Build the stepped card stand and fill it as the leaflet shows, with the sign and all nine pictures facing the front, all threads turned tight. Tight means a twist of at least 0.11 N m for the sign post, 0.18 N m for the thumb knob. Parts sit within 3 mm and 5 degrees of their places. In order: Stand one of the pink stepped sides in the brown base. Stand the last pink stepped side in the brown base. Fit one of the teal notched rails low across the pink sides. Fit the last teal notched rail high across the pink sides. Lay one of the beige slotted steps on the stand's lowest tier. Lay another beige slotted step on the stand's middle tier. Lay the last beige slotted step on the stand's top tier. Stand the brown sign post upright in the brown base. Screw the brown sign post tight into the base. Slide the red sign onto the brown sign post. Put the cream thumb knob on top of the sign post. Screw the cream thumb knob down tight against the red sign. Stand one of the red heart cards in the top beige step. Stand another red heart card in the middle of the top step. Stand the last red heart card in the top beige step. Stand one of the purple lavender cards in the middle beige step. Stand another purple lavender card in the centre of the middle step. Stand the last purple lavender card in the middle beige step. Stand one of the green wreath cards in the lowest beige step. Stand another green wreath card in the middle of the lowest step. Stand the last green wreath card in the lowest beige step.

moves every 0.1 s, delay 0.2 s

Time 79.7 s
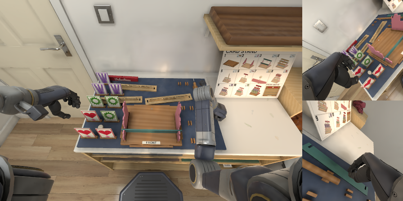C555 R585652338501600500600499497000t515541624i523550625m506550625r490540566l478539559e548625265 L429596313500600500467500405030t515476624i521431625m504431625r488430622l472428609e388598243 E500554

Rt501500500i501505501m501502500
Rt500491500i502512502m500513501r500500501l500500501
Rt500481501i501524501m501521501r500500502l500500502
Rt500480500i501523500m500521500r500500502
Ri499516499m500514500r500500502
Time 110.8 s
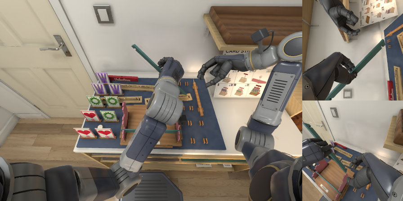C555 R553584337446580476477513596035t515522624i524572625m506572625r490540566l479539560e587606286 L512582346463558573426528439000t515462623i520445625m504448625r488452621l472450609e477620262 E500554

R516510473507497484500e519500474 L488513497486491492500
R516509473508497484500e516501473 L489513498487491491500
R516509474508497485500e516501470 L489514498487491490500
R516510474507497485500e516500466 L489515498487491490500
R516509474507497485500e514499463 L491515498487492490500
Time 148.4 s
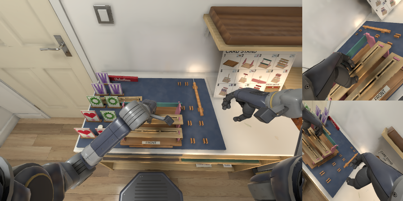C555 R573596311500600499471501596035t515522624i524572625m506572625r490540566l479539560e605606249 L501630324502600499474500403027t515475624i521431625m504435625r487435622l473432610e436624269 E500554

Lt501491498i500504499m500501500
Lt501488497i500505499m500502500
Lt500501500i500502500m500499500
Li500499501m500498501
hold
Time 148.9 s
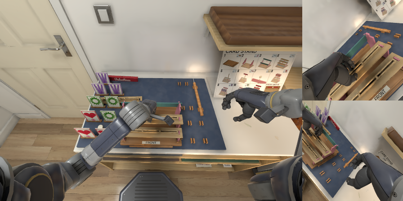C555 R573596311500600499471501596035t515522624i524572625m506572625r490540566l479539560e605606249 L501630324502600499474500403014t516466623i521436625m504436625r487434622l473432610e436624269 E500554

Lt500503501
L499499500
L499495499
L499489497t500501500i500498500m500498500r500498500l500498500
L499479495
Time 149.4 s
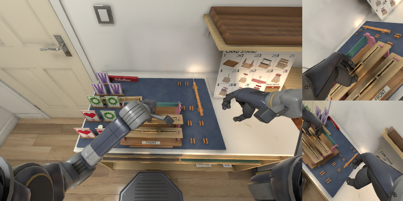C555 R573596311500600499471501596035t515522624i524572625m506572625r490540566l479539560e605606249 L501630324502600499474500403023t515472625i521435626m504434626r487434622l473432610e436623269 E500554

L497472497
L489474512500500501500e496486530
L481480528501500502500e490485527
L475489538501500502500
L473498542500500502500
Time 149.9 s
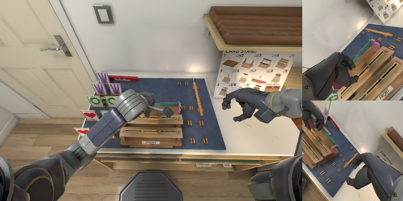C555 R573596311500600499471501596035t515522624i524572625m506572625r490540566l479539560e605606249 L497618328501600500474500403025t515473625i521433626m504433626r487433622l473431610e435619280 E500554

L473504542501500502500
L475508541501500502500
L476514540501500502500
L476521538502500502500
L475525536502500502500e491498498
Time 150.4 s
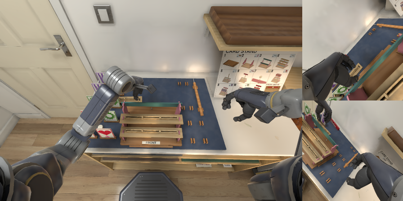C555 R573596310500600499471501596035t515522624i524572625m506572625r490540566l479539560e606606249 L484619351497600500474499404025t515473625i521433626m504433626r487433622l473431610e429614286 E500554

L474527533501500502500
L476532528501500503500
L480537522502500503500
L486538514502500502500
L492534506502500502500
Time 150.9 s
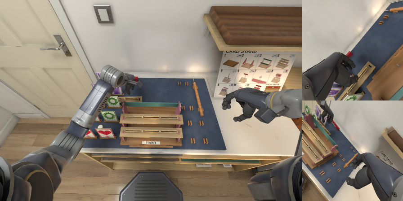C555 R573596310500600499471501596035t515522624i524572625m506572625r490540566l479539560e606606249 L471635369492600501474499404025t515473625i521433626m504433626r487433622l473431610e425613285 E500554

L497525501
L499515499
L499507499
L499502499
hold
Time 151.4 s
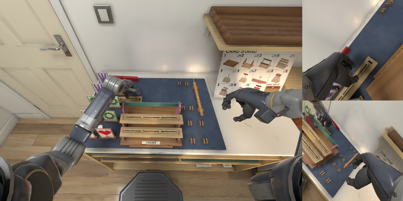C555 R573596310500600499471501596035t515522624i524572625m506572625r490540566l479539560e606606249 L467649373490599503474500404025t515473625i521433626m504433626r487433622l473431610e426616281 E500554

hold
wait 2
L504498498
L509496497
L516492496500499500500
L519489495500498500500e504495510
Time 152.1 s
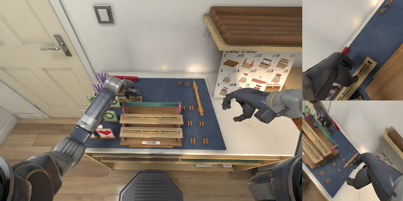C555 R573596310500600499471501596035t515522624i524572625m506572625r490540566l479539560e606606249 L469649372490599503474500404025t515473625i521433626m504433626r487433622l473431610e427616280 E500554

L505484496500496500500
L487484498500495500500
L481499500500495500500
L485515502500496500500
L491518501
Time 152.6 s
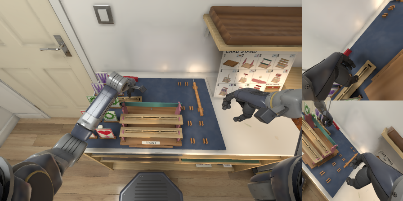C555 R573596310500600499471501596035t515522624i524572625m506572625r490540566l479539560e605606249 L470642371490599502480500402025t515473625i521433626m504433626r487433622l473431610e427615283 E500554

L496512500
hold
L500501499
hold
hold
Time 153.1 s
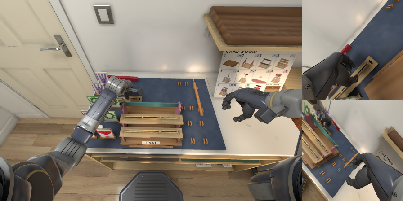C555 R573596310500600499471501596035t515522624i524572625m506572625r490540566l479539560e605606249 L467649372489599502482500402025t515473625i521433626m504433626r487433622l473431610e427617280 E500554

hold
L499503499
L499507499
L498513499
L498516499t500495500i500505500m500505500r500505500l500504500
L498514499t500494500i500506500l500505500
L498509499t500494500i500506500m500506500r500505500l500505500
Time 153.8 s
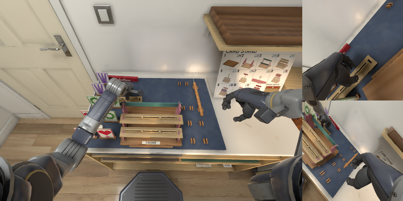C555 R573596310500600499471501596035t515522624i524572625m506572625r490540566l479539560e605606249 L467653372489599502482500402025t515473625i521433626m504433626r487433622l473431610e428617279 E500554

L499504499t500495500i500506500m500506500r500506500l500506500
Lt500495500i500507500m500506500r500505500l500506500
Lt500499500i500502500m500506500r500506500l500506500
Li500501499m500506500r500506500l500506500
Lt500494498i500507498m500502499r500507500l500507500
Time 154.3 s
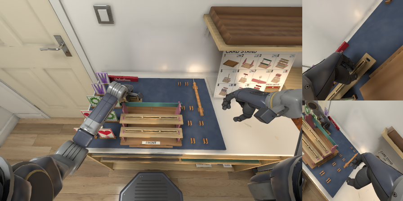C555 R573596310500600499471501596035t515522624i524572625m506572625r490540566l479539560e605606249 L466657372490599502482500402010t515466625i521440627m504442626r487441622l472439610e428618278 E500554

Lt501484495i499511497m500503498
Lt502475491i499515495m500505497
Lt503473489i499516494m501506496r501504498
L499497499i499516494r501505498
L499493499
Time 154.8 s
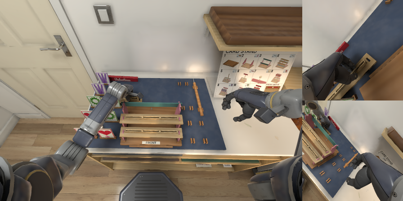C555 R573596310500600499471501596035t515522624i524572625m506572625r490540566l479539560e605606249 L466657372490599502482500402007t515466625i521442626m504445626r487448622l472448610e428618278 E500554

L500486500t502474490
L500481499
L500484499
L499489499e496496506
L499494499
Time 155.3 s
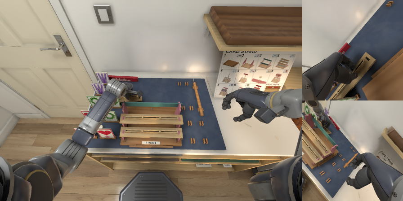C555 R573596310500600499471501596035t515522624i524572625m506572625r490540566l479539560e606606249 L466652372490599502482500402007t516464625i521441626m505444625r488451621l472448610e428617279 E500554

hold
Lt501475490i499518494m500508497r500501500
L500499499
hold
hold
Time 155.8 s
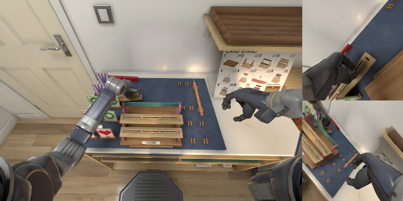C555 R573596310500600499471501596035t515522624i524572625m506572625r490540566l479539560e606606249 L466649372490599502482500402007t516464625i521441627m505444625r487451621l472448610e427616280 E500554

hold
L503496500
L508492501
L517488502
L525485502501500502500
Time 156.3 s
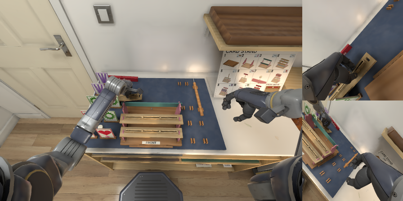C555 R573596310500600499471501596035t515522624i524572625m506572625r490540566l479539560e606606249 L467648372490599502482500402006t515464625i521442627m504444626r487451622l472448610e427616280 E500554

L536485501502500503500
L544486500503501503500
L548489498503502503500
L548491498502501503500e523486523
L548491498502501503500e526484523
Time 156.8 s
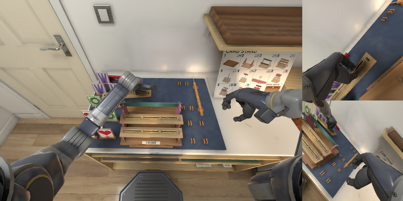C555 R573596310500600499471501596035t515522624i524572625m506572625r490540566l479539560e606606249 L483642373486599504482502402006t515464625i521442627m504444626r487451622l472448610e433612290 E500554

L546491497503501503500e529485519
L541492497e527487515
L533492497501501501500e523488512
L522494497501501501500
L512496498
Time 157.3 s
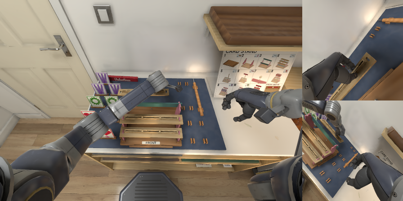C555 R573596310500600499471501596035t515522624i524572625m506572625r490540566l479539560e605606248 L509637372481598508480505402006t515464625i521442627m504444626r487451622l472448610e448605300 E500554

L505498499
hold
hold
hold
hold
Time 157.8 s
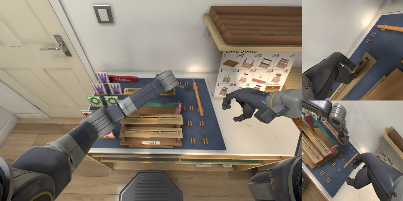C555 R573596310500600499471501596035t515522624i524572625m506572625r490540566l479539560e605606249 L516636372481598509479505402006t515464625i521442627m504444626r487451622l472448610e453602302 E500554

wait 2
L499509500501499500500
L499520501501499501500
L499524501502500501500
L500523501502500501500
L500523502502500501500
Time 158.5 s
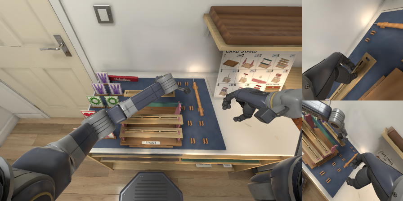C555 R573596310500600499471501596035t515522624i524572625m506572625r490540566l479539560e605606249 L516642373480597510480506402006t515464625i521442627m504444626r487451622l472448610e453603301 E500554

L500522501
L499517500
L499511499
L499509499
L499508499
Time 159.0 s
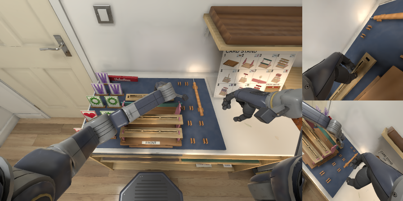C555 R573596310500600499471501596035t515522624i524572625m506572625r490540566l479539560e605606249 L516653374479597512480508402006t515464625i521442627m504444626r487451622l472448610e454606299 E500554

L499505499
hold
hold
Lt502481493i500513495m500506497r500500499
Lt500493498i500505499m500502499r500500499
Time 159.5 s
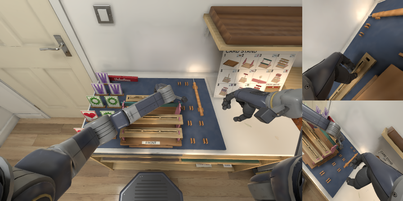C555 R573596310500600499471501596035t515522624i524572625m506572625r490540566l479539560e605606249 L516656374479597512480508402006t515464625i521442627m504444626r487451622l472448610e455606298 E500554

Lt500501500i500499500m500499500r500499500l500499500
Lt500502500i499498500m500498500r500498501l500497500
Lt500503500i499497500m500497500r500496501l500496500
Lt500503500i499496500m500496500r500495500l500495500
Lt500508499i500490499m500491499r500485500l500485500
Lt500506499i500493498
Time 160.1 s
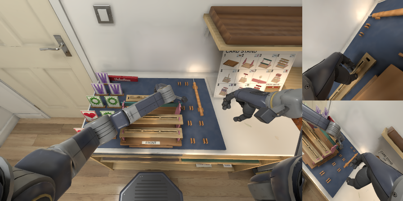C555 R573596310500600499471501596035t515522624i524572625m506572625r490540566l479539560e605606249 L516656374479597512480508402012t515467625i521439627m504441626r487448622l472445610e455606298 E500554

Lt500503500i501497499m500496500r500490500
Lm500499500
Li500501500
hold
hold
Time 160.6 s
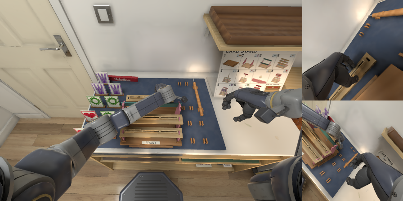C555 R573596310500600499471501596035t515522624i524572625m506572625r490540566l479539560e605606249 L516656374479597512480508402026t515474625i521432626m504433625r487433622l472431610e455606298 E500554

L499495499i500501500
L498489499
L495480500499500498500e493496505
L489475500497500495500
L473478501495501491500
L460486501493502488500
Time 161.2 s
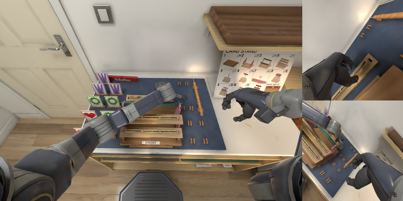C555 R573596310500600499471501596035t515522624i524572625m506572625r490540566l479539560e605606249 L515652374480597512480508402025t515474625i521433626m504433625r487432622l472431610e453606299 E500554

L460496501493502489500
L470503501494502491500
L485508500496501495500
L496509500499500498500
L499506499
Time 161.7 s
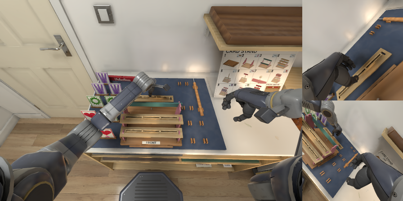C555 R573595310500600499471501596035t515522624i524572625m506572625r490540566l479539560e606606249 L500646374499600501478500403025t515474625i521433626m504433625r487432622l472431610e440610294 E500554

hold
L499499499
hold
hold
hold
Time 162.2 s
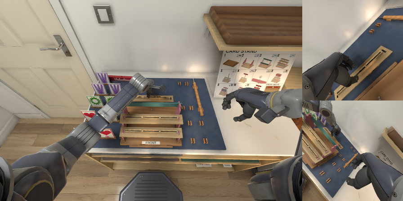C555 R573595310500600499471501596035t515522624i524572625m506572625r490540566l479539560e606606249 L498649374500600500478500403025t515474625i521433626m504433625r487432622l472431610e439611292 E500554

L499503499
L499507499
L499513499
L499516499t500494500i500505500m500504500r500505500l500505500
L499514498i500506500m500505500r500506500l500506500
L499509498t500494500i500507500m500505500r500506500l500506500e498499500
